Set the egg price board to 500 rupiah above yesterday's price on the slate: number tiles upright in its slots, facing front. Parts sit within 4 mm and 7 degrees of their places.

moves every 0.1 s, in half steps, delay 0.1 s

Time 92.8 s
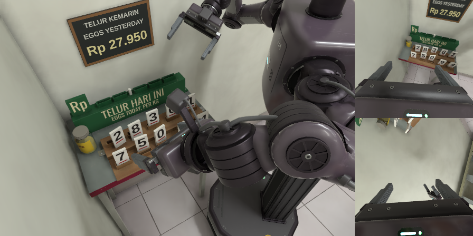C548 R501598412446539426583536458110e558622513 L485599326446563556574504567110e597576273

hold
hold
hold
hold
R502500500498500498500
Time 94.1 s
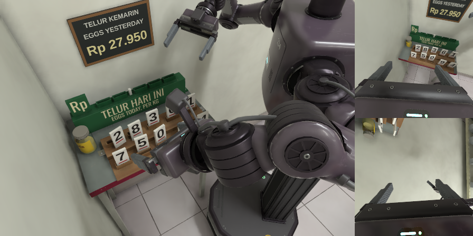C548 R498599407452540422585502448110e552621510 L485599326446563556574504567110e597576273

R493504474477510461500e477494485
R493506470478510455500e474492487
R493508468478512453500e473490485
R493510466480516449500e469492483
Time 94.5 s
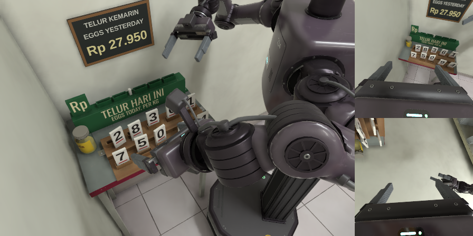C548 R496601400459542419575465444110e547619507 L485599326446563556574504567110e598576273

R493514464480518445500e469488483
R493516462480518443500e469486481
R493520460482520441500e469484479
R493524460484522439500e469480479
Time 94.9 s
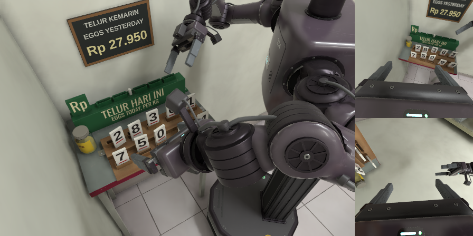C548 R494605391467546418543430443110e539616502 L485599326446563556574504567110e598576273

R493528460486524437500e469478479
R493532460488526438500e467478475
R493534460490530438500e467476471
R493538462494532436500e469472475
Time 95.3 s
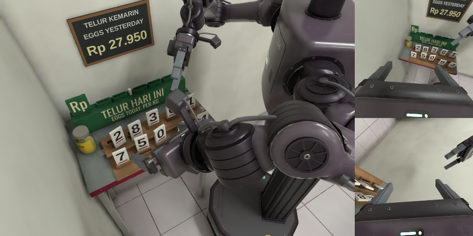C548 R492612381474553419493416446110e532611497 L485599326446563556574504567110e598576273

R493542466496534438500e471468475
R491546468498538440500e471470471
R489550474500542442500e473468471
R487552478502544444500e473466467
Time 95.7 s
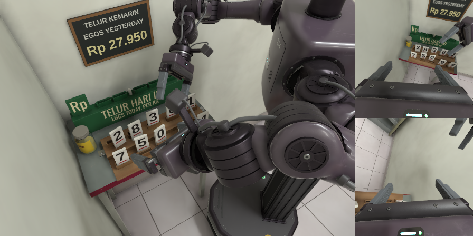C548 R489623373479563425441431458110e526604491 L485599326446563556574504567110e598576273

R485554483504546446500e475466467
R482554489506550450500e477464467
R480554495506552454500e481462471
R478552501505552458500e483464471
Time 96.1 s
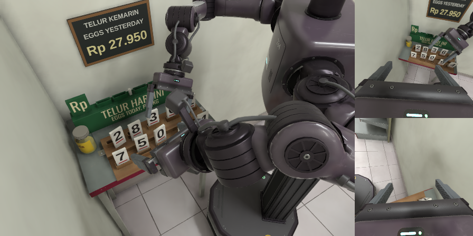C548 R484635370480574436409462485110e521596484 L485599326446563556574504567110e598576273

R474550507507552464500e485466471
R470548513507554468500e485466467
R467544517507554472500e489466470 Le496494500
R467540521505552476500e491464472
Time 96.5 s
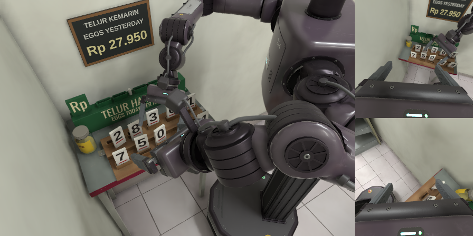C548 R477647372476583449404487523110e518589478 L485599326446563556574504567110e598576273

R465536525505552480500e493466474
R465528529505550484500e493470472
R465524531502548488500e495474476
R465522531502546490500e497476478
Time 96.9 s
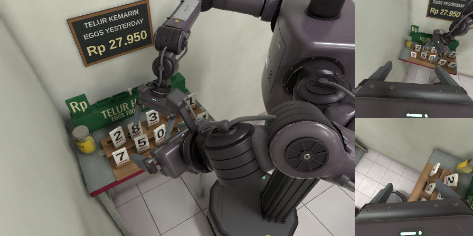C548 R469654378470587462418497558110e517582473 L485599326446563556574504567110e598576273

R467516531502542494500e497478476
R467510529502538496500e499478480
R471508529500534498500e499482482
R475506527500530498500e499484482
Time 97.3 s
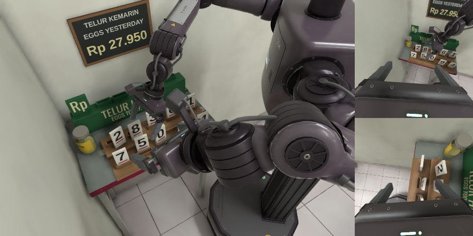C548 R461657384464589473439500579110e517577469 L485599326446563556574504567110e598576273

R477504523500526500500e499486482
R481502519500520500500e500488488
R485498517500516502500e500490490
R490498514500512502500e500496494
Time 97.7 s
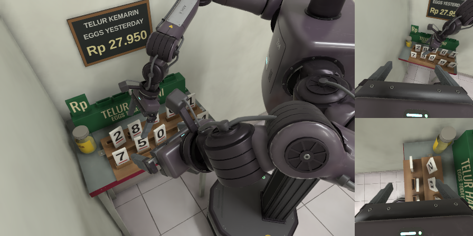C548 R456658388460589479453500588110e517574466 L485599326446563556574504567110e598576273

R496500508500506500500e498500492
R500500504500502500500
hold
R504498502
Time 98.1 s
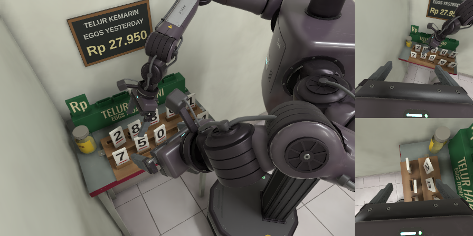C548 R455658389459589480456500590110e517574466 L485599326446563556574504567110e598576273

hold
hold
hold
R504498502
R506496504
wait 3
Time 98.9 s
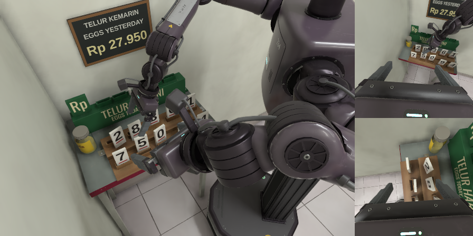C548 R455658389459589480456500590110e517573466 L485599326446563556574504567110e598576273

R502500502500500500460
R502506502500502500460
R502520502498502500460
R504532502
R502546502500500500460
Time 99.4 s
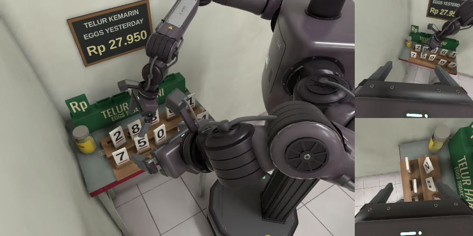C548 R455661389459589480457500590099e516576466 L485599326446563556574504567110e598576273

R502556500500500500460
R502564500500500500460e494530486
R502564502500500500464
R502558502
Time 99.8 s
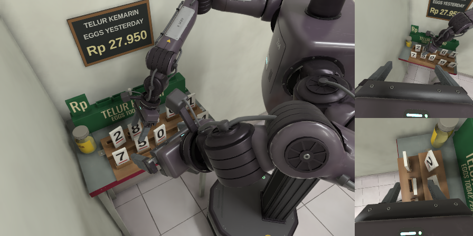C548 R455674389459589480457500590059e515583464 L485599326446563556574504567110e598576273

R504552502498502502500
R502538502
R504524502500500500466
R504510502
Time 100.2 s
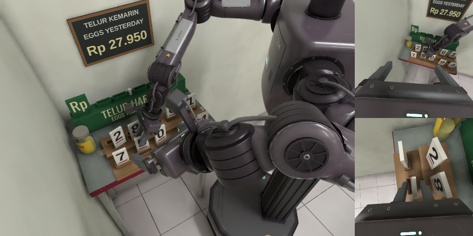C548 R455685389459589480457501590027e515589463 L485599326446563556574504567110e598576273

hold
hold
R502494502
R502482502
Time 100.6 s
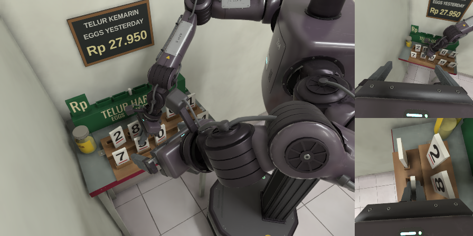C548 R455686389459589480457500590009e515589463 L485599326446563556574504567110e598576273

R502464502
R502438502e504462506
R502416502e504450504
R504406510e508450514
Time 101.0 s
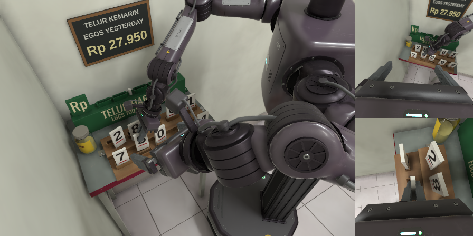C548 R455676389459589480457500590009e515582465 L485599326446563556574504567110e598576273

R505404522e513448526
R509414542e519452541
R510430558500498500500e522464553
R511454574e526476563
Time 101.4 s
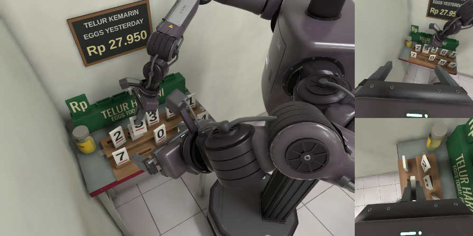C548 R456656396459589480457500590009e519571475 L485599326446563556574504567110e598576273

R513478589500498500500e532486571
R515494597e537496575
R516500605500498500500e543502578
R516498609500496500500e551502578
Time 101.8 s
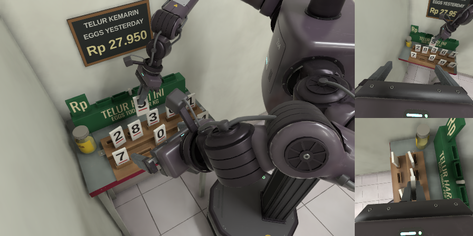C548 R458652416459589479456500590009e528570492 L485599326446563556574504567110e598576273

R516498611e555504574
R516500609500498500500e560504568
R516500607500498500500
R517500599500496500500
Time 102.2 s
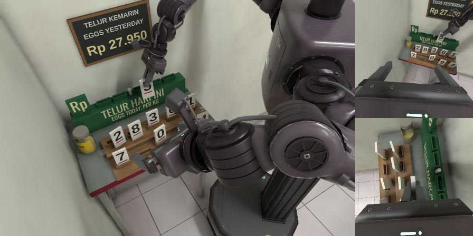C548 R461652440459589478454501589009e542571508 L485599326446563556574504567110e598576273

R515498593
R511498580
R510500564
R508500544502498500500e520498511
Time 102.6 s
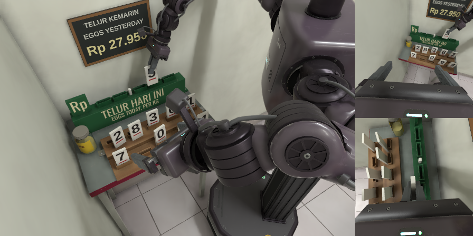C548 R464652459460589477452501588009e553574517 L485599326446563556574504567110e598576273

R505498528
R504498514500500500500
hold
hold
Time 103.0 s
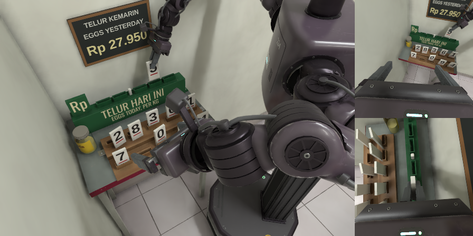C548 R465652464460589478452500587009e555573518 L485599326446563556574504567110e598576273

hold
R502498500
hold
R502498500
R502498498
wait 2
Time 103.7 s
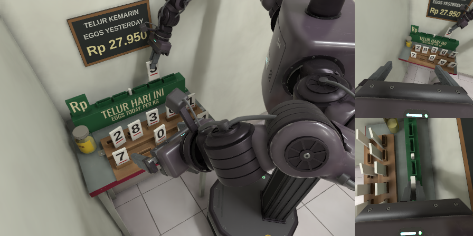C548 R464652464460589478452500588009e555573517 L485599326446563556574504567110e598576273

hold
R502504502
R502512502
R502520502
R502526502
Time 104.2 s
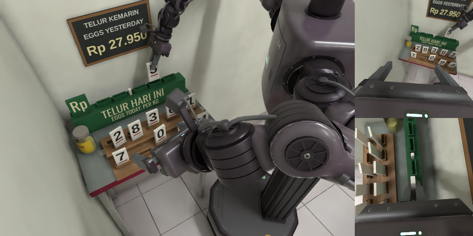C548 R464655464460589478452500588009e554574517 L485599326446563556574504567110e598576273

R502528502
R502528502
R502522500
R502514500500500500521
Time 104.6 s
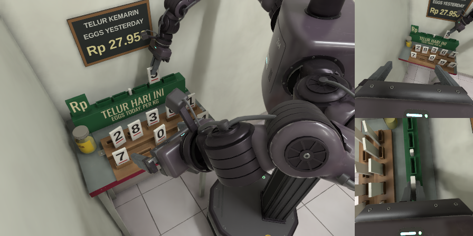C548 R464661464460589477452500587009e553577517 L485599326446563556574504567110e598576273

hold
hold
hold
hold
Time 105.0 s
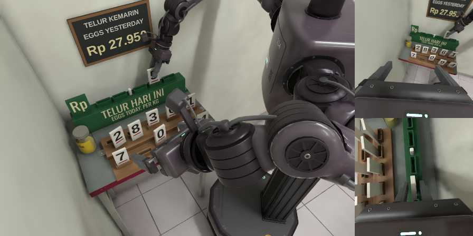C548 R464662464460589478452501587030e553577517 L485599326446563556574504567110e598576273

hold
hold
hold
hold
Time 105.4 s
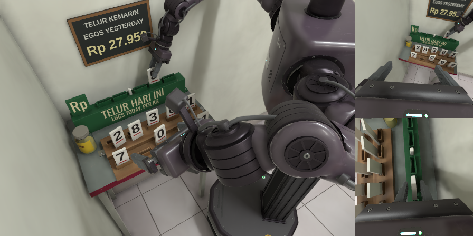C548 R464662464460589478452501587030e553577517 L485599326446563556574504567110e598576273

hold
hold
hold
hold
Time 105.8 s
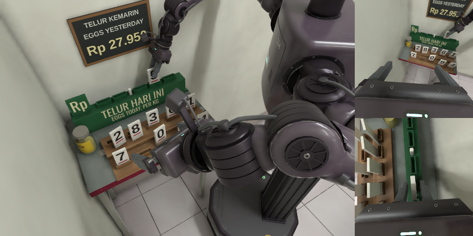C548 R464662464460589478452501587030e553577517 L485599326446563556574504567110e598576273

hold
R502486500
R502470500
R504452502
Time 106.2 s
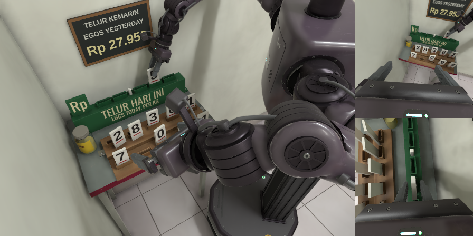C548 R464659464460589478451501587030e553576517 L485599326446563556574504567110e598576273

R504442500e506472496
R504448490e498474492
R505460478502498500500
R507476458500496500500
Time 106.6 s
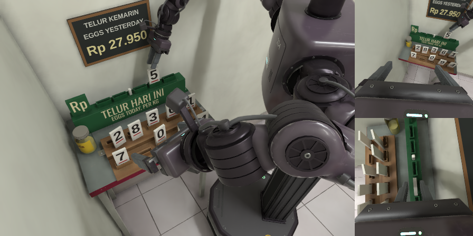C548 R465648462460589478451500587030e554571517 L486599326446563556574504567110e598576273

R508492440500494500500
R511502424500492500500
R513506412500490500500e457490468
R515518402500490500500e449492460
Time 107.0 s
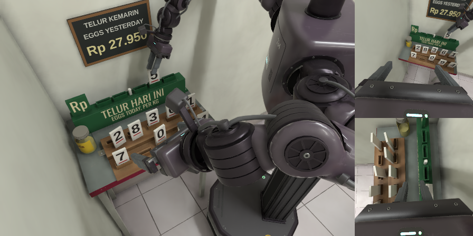C548 R466648446462589475446500584030e547570512 L485599326446563556574504567110e598576273

R518532397500490500500e442502454
R516544394500490500500e438514450
R516552396500490500504e436520442
R516556400498490502500e442522440
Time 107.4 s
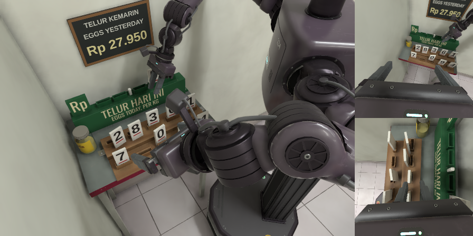C548 R470657422464590473440500580030e533572500 L485599326446563556574504567110e598576273

R515556408498490502500
R515552422500490500500
R512544434500492500500
R510532454
